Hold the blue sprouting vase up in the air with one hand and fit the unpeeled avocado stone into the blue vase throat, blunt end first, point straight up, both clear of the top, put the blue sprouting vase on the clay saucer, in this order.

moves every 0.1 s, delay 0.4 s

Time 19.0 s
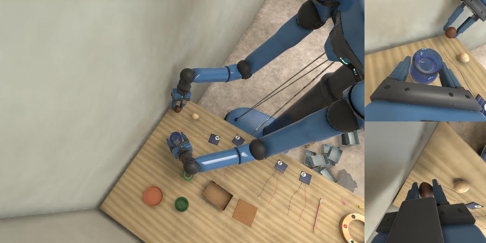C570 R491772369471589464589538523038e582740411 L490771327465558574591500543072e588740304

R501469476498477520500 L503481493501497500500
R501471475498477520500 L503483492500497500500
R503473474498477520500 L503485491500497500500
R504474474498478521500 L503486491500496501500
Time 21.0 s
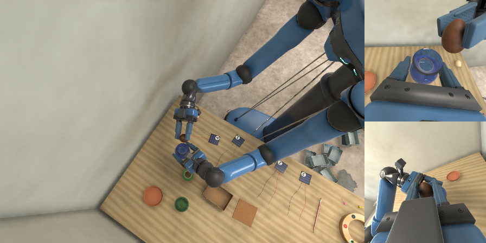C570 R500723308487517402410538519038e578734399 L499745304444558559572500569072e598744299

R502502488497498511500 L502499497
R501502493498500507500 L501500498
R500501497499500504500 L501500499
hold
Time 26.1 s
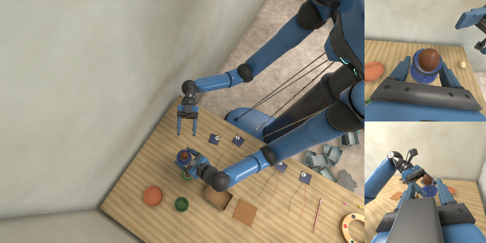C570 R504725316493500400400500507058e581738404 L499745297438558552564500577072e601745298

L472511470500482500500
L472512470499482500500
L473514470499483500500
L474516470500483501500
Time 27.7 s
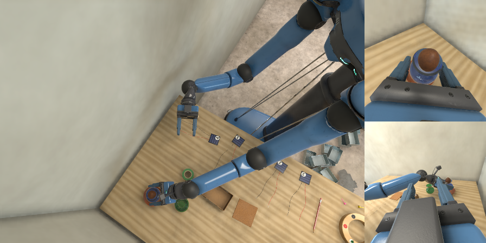C570 R504725316493500400400500507058e581738404 L461779254419558489487499599072e581731292

hold
hold
hold
L500501500500500500522
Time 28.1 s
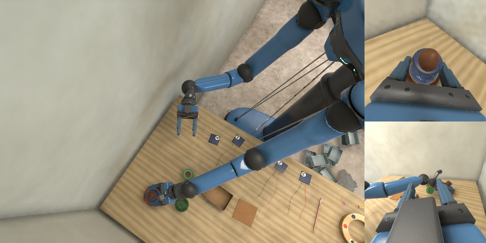C570 R504725316493500400400500507058e581738404 L461784254419558488485500599072e579730291

hold
hold
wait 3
L504496501
L510491502
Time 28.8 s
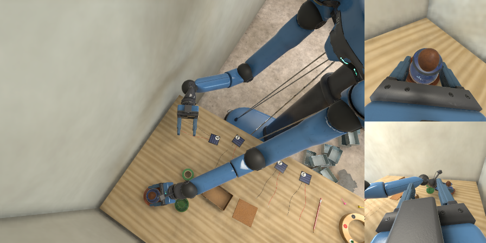C570 R504725316493500400400500507058e581738404 L461784254419558488486500599084e579730291

L517485503
L524478504
L528473504
L527470503
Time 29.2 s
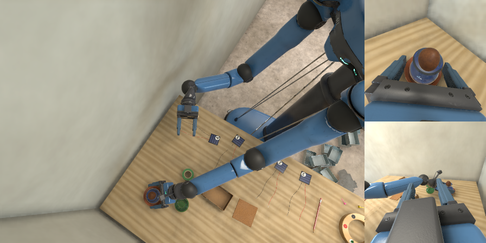C570 R504725316493500400400500507058e581738404 L462783254419558488485500599094e582732292

L523472503
L518476502
L513481502
L509486501
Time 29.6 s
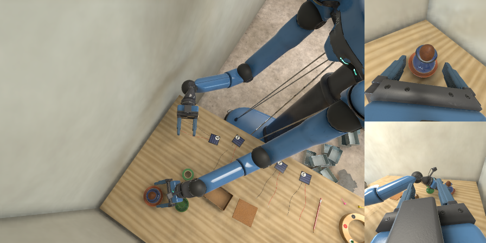C570 R504725316494500400400500506058e581738404 L473773255419558488485500599094e594741296

L506492501
hold
L500499500
hold
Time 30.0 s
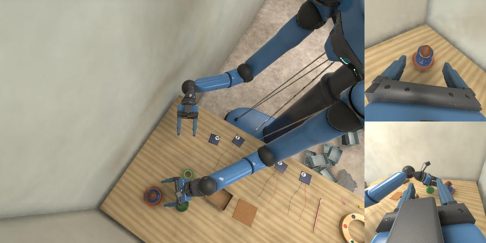C570 R504725316494500400400500506058e581738404 L480764256419558488485500599094e598744297

hold
hold
hold
hold
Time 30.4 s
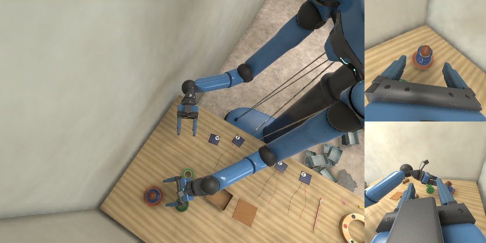C570 R504725316493500400400500507058e581738404 L481762257419558488485500599094e599744298

hold
hold
hold
hold
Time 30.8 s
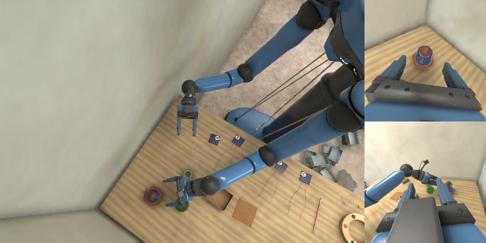C570 R504725316493500400400500507058e581738404 L481762257419558488485500599094e599744298

hold
hold
hold
hold
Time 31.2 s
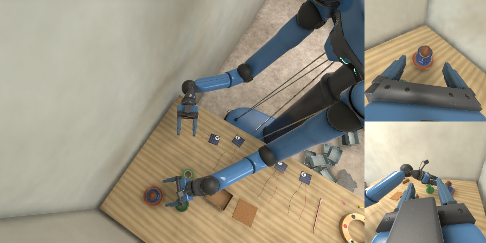C570 R504725316493500400400500507058e581738404 L481762257419558488485500599094e599744298

done
